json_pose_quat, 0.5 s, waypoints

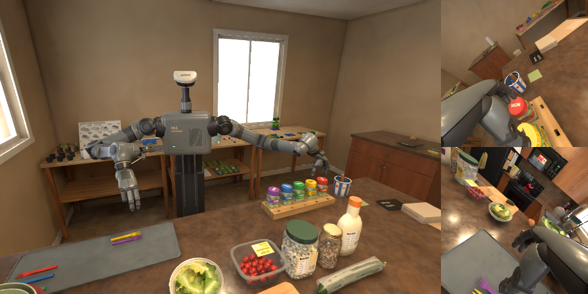R 520 -216 203, 1 1 -100, 94 35 1, 70, tips 17 3 124, 27 90 125, 6 90 125, -13 40 67. L 316 729 190, 1 -2 -100, 34 -94 2, 78, tips 17 1 124, 28 -94 124, 6 -94 125, -13 -40 66. Base. Camera 1322 38 701, -94 12 -32, 13 99 1
{"right": {"position": [0.520, -0.216, 0.203], "rotation": [0.000, 0.569, 0.822, 0.006], "gripper": 0.070, "thumb": [0.017, 0.003, 0.124], "index": [0.027, 0.090, 0.125], "middle": [0.006, 0.090, 0.125], "ring": [-0.013, 0.040, 0.067]}, "left": {"position": [0.316, 0.729, 0.190], "rotation": [0.010, 0.985, 0.175, 0.003], "gripper": 0.078, "thumb": [0.017, 0.001, 0.124], "index": [0.028, -0.094, 0.124], "middle": [0.006, -0.094, 0.125], "ring": [-0.013, -0.040, 0.066]}, "base": [0.000, 0.000, 0.000]}

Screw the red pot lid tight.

{"right": {"position": [0.521, -0.216, 0.204], "index": [0.028, 0.089, 0.125], "middle": [0.006, 0.091, 0.125]}, "left": {"position": [0.289, 0.780, 0.165], "rotation": [0.006, 0.924, 0.383, 0.001], "index": [0.028, -0.094, 0.125]}}
